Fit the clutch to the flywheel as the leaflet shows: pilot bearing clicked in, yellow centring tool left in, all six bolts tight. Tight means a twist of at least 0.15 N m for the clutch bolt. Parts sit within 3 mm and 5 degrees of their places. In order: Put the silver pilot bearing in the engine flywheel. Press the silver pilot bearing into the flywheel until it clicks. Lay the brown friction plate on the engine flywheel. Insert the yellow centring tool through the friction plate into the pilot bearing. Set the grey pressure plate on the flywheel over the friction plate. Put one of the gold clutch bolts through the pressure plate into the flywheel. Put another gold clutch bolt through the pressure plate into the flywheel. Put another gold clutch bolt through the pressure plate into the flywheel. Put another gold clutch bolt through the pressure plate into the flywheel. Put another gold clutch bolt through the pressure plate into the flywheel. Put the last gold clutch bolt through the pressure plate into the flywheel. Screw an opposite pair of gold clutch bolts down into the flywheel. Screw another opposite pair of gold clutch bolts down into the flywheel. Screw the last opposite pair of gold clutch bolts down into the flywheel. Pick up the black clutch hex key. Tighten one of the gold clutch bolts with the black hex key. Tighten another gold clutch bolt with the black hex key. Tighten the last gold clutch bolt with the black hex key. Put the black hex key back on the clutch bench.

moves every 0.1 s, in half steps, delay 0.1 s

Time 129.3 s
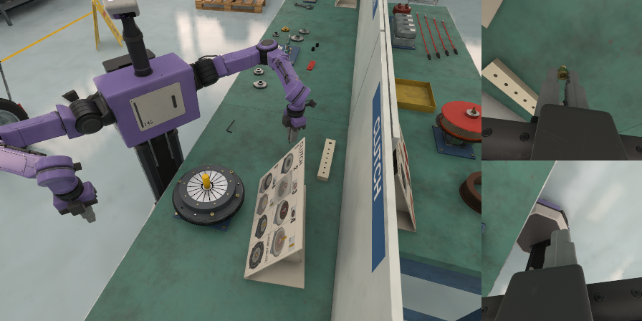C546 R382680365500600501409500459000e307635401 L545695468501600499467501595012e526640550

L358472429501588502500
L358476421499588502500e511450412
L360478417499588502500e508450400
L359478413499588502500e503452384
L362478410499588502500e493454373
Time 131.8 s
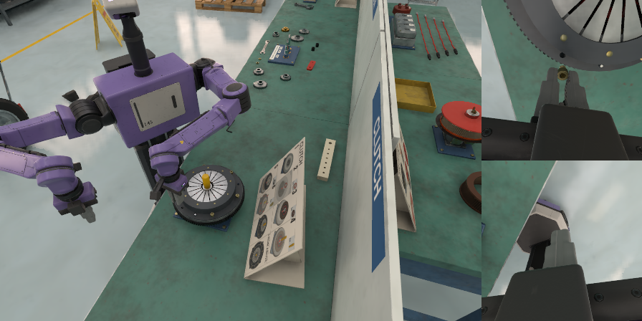C546 R382680365500600500409500459000e307635401 L440697393500600500587500451012e493638459

L499540502502502501500
L502550501
L500550500e499536496
L500542500e501528498
L500532500e502520501
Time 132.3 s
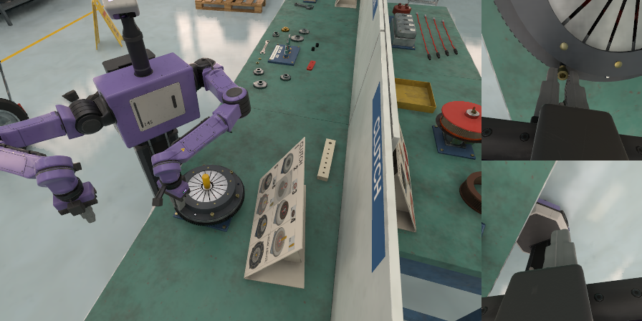C546 R382680365500600500409500459000e307635401 L440706393500600501587500450012e493642458

L502520501e502512501
hold
L500504500
hold
hold
L500504500500500500510
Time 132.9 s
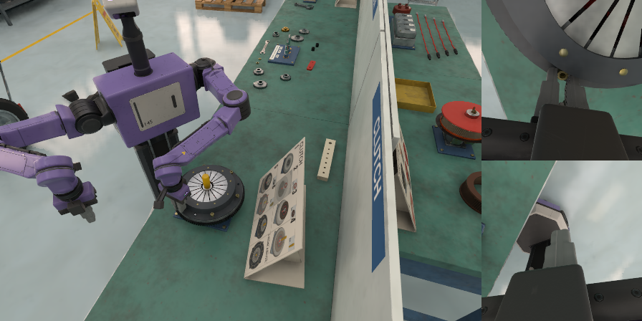C546 R382680365500600500409500459000e307635401 L441709393500600500587500450012e493645458

L500504500500500500509
hold
hold
R502500501
R516504503498494499500 L499490502
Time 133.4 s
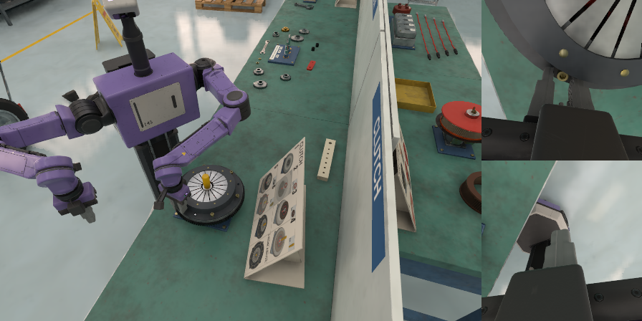C546 R382680365500600501409500459000e307635401 L440709393500600500587500450021e493645458

R536510506498484499500e523474486 L499478502500498500500
R569518512500470500500e546456470 L502460507500490500500
R601526517500456500500e575438457 L506450516500480500500
R627532521500446500500e601428448 L511454534500460500500
R641538523501440498500e620430447 L515468550500442500500
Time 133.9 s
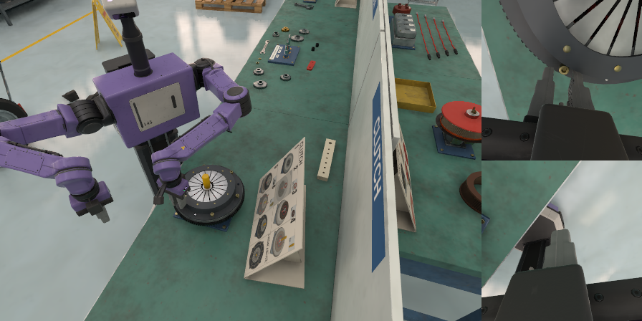C546 R394683367499600500418499443000e314627397 L440703394500600500590500457021e494642459

R647538526499438498500e631446451 L519480564500428500500
R647538526499438498500e634466454 L520492568502420501500
R645540524499438498500 L519498570502418501500
R645540524501438496500 L519500570502416501500
R645540524501436496500 L519502570502416501500
